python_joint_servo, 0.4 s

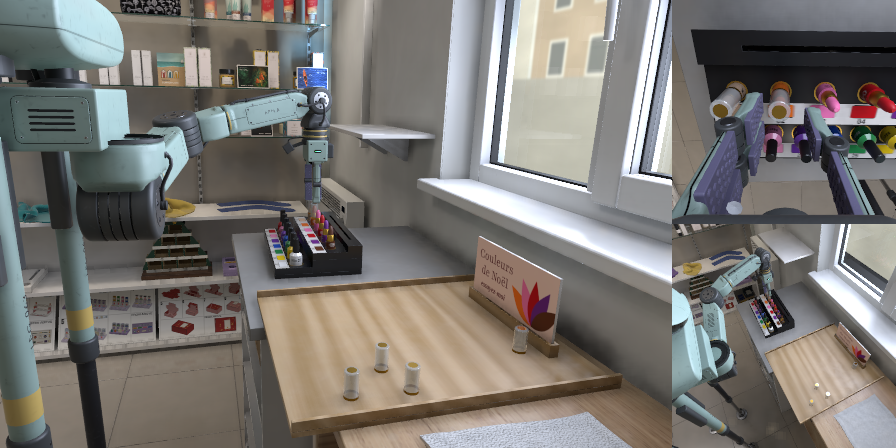R joints -87 102 82 69 -99 -101 16, 609 480 141, 0 0 -100, 1 -100 0, 35. Torso joints 610. Base. Camera 390 -801 402, 21 95 -25, 98 -21 2
arm.servo_j([-1.517, 1.783, 1.431, 1.204, -1.724, -1.771, 0.271])
arm.gripper.move(0.035)
torso.move(0.610)
base.move(0.000, 0.000, 0.000)

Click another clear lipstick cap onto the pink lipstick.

arm.servo_j([-1.564, 1.856, 1.360, 1.430, -1.831, -1.808, 0.063])
